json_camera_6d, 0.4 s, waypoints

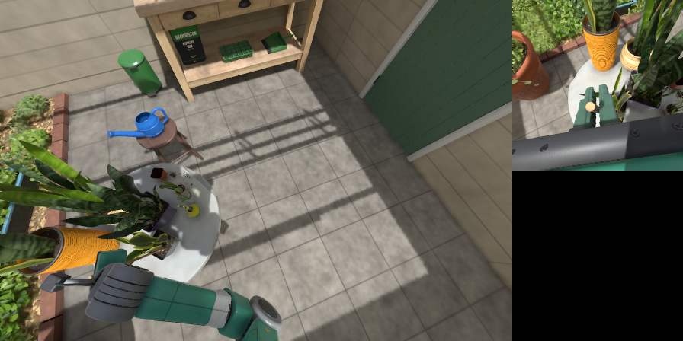R -402 260 440, -75 22 62, -5 -96 28, 7. Camera 1521, 0 -36 -93
{"arm": {"position": [-0.402, 0.260, 0.440], "rotation": [-0.656, -0.178, -0.734, -0.048, -0.960, 0.275], "gripper": 0.007}}

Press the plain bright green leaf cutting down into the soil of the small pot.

{"arm": {"position": [-0.402, 0.260, 0.440], "rotation": [-0.656, -0.179, -0.733, -0.047, -0.960, 0.277], "gripper": 0.005}}
